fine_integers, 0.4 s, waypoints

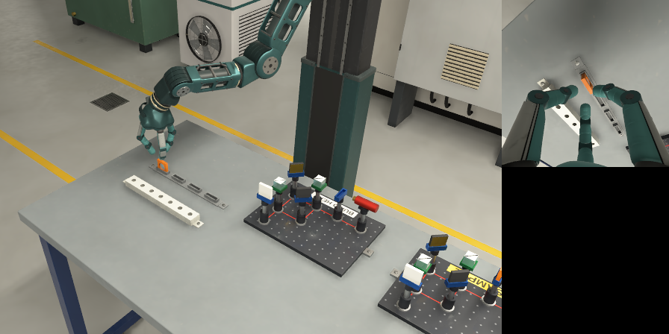R 524 -193 931, 0 0 -100, -51 86 0, 28, tips 0 -22 152, 19 11 152, -20 11 152. Base. Camera 1305 788 1768, -63 -51 -59, -64 77 2
52414,-19260,93074,-8277,30253,-1,2837,0,-2228,15217,1936,1118,15205,-1975,1140,15216,0,0,0

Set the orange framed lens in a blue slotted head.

52362,-19136,89245,-8288,30257,0,2848,0,-2227,15214,1959,1100,15201,-1985,1157,15195,-1,0,0
